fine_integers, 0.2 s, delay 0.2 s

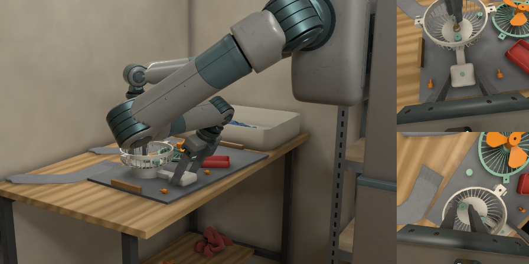R 687 44 73, 0 0 -100, -91 -42 0, 34. L 494 56 32, 50 -2 -87, -5 -100 0, 72. Base. Camera -400 1298 569, 54 -80 -25, -83 -56 0
68715,4443,7316,-26432,16973,73,3355,49382,5588,3209,30233,-797,8087,7155,0,0,0

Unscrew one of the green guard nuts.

68713,4448,7243,-25570,18200,-26,1444,49398,5597,3215,30232,-803,8131,6143,-2,-5,-4
